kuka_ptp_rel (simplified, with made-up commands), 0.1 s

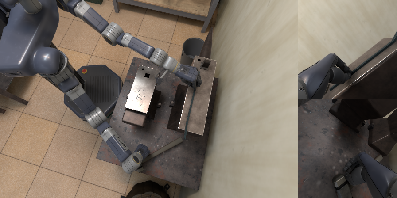R joints 58 46 -6 45 26 -96 -111, 392 -580 546, -9 -25 -96, 54 80 -26, 2, tips 10 42 122, 21 58 125, 4 59 125, -12 62 122, -27 59 109. L joints -40 79 -6 19 -18 -31 26, 702 -284 848, 48 -26 -84, -74 40 -54, 0, tips 14 -42 124, 21 -50 125, 4 -53 125, -13 -48 122, -28 -49 109. Torso joints 354. Camera 446 -605 1646, 3 32 -95, 100 -8 0

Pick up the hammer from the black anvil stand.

R: PTP_REL {A1 0.23, A2 -0.68, A3 0.20, A4 1.04, A5 -0.13, A6 -0.22, A7 0.88}
R: GRIP(0.0)
R: SET_thumb({thumb_x 1.2, thumb_y 8.2, thumb_z -4.1})
R: SET_index({index_x 0.0, index_y -4.4, index_z -2.1})
R: SET_middle({middle_x 0.0, middle_y -2.3, middle_z -1.1})
L: PTP_REL {A1 -0.01, A2 0.02, A3 0.00, A4 -0.06, A5 -0.01, A6 0.03, A7 0.02}
